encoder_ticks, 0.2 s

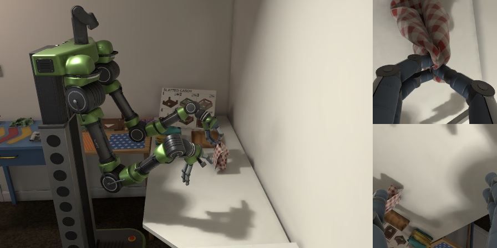R joints 22 10 123 51 -90 150, 539 -257 202, 22 33 -92, -80 -47 -36, 126, tips 0 -75 145, 12 74 147, -12 74 146. L joints -9 19 104 20 -64 161, 671 77 176, 32 -18 -93, 81 -46 37, 0, tips 0 5 142, 12 -6 144, -12 -7 144. Torso joints 583. Base. Camera 427 -1431 914, 5 92 -38, 100 -5 0
2299,2156,3443,2624,1023,3753,126,0,-75,145,12,74,147,-12,74,146,1949,2262,3236,2278,1317,3877,0,0,5,142,12,-6,144,-12,-7,144,583,0,0,2048

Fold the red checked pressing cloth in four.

2299,2156,3443,2624,1023,3753,126,0,-75,145,12,74,147,-12,73,147,1949,2262,3236,2279,1316,3876,0,0,-14,130,12,10,136,-12,9,136,583,0,0,2048
